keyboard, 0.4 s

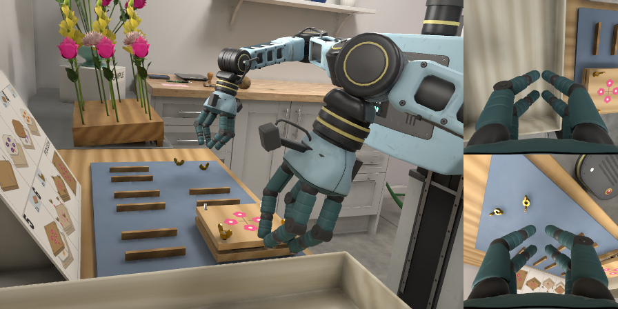R -32 276 1044, -20 96 -20, 82 5 -57, 13, tips 18 -15 131, 19 14 131, -19 15 131, -19 -14 131. L 82 230 452, -33 94 2, -31 -13 94, 2, tips 19 9 131, 19 -9 131, -19 -9 131, -19 9 131. Base. Camera 376, 3 28 96, 100 -9 0

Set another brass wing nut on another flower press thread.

R> a8 f6 w20 k1 e3 L> x1
